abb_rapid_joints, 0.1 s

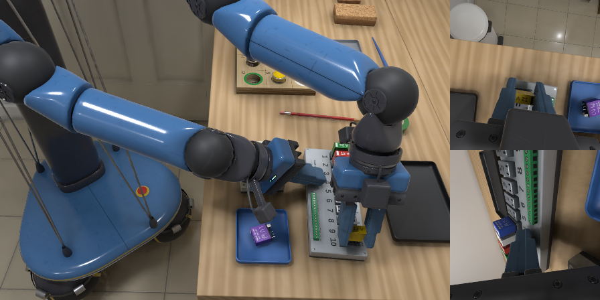R joints -33 44 40 47 -38 -145, 655 283 36, 38 79 -49, -24 -43 -87, 0. L joints 7 57 38 19 -78 -50, 784 232 64, 32 -28 -91, -66 -75 0, 28. Torso joints 620. Camera 895 -110 617, -51 39 -77, 60 80 1
T_ROB_R: MoveAbsJ [-33.3,44.3,40.1,47.2,-37.9,-145.2], vmax, fine, tool0;
T_ROB_R: g_MoveTo 0.0;
T_ROB_L: MoveAbsJ [7.2,56.6,37.7,19.0,-78.0,-49.9], vmax, fine, tool0;
T_ROB_L: g_MoveTo 27.9;
Set_torso [619.8];

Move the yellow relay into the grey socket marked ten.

T_ROB_R: MoveAbsJ [-33.3,46.3,32.7,49.2,-36.4,-147.8], vmax, fine, tool0;
T_ROB_L: MoveAbsJ [7.3,58.7,33.0,19.3,-75.9,-50.7], vmax, fine, tool0;
T_ROB_L: g_MoveTo 0.2;
Set_torso [618.4];
